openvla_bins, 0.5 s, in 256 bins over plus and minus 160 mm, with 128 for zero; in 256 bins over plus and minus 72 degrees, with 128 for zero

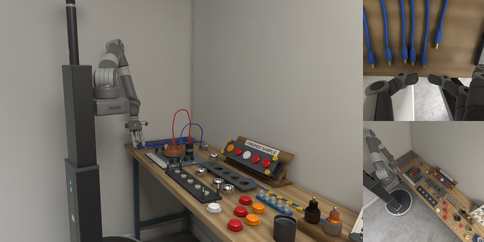R -329 163 1996, 0 98 18, 42 17 -89, 21, tips 0 -23 158, 30 122 159, 0 21 160, -30 123 158. Base. Camera 558, 1 -98 -18

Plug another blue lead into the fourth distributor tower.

128 134 130 128 128 128 34 128 128 128 128 128 128 128 128 128 128 128 128 128 128 128
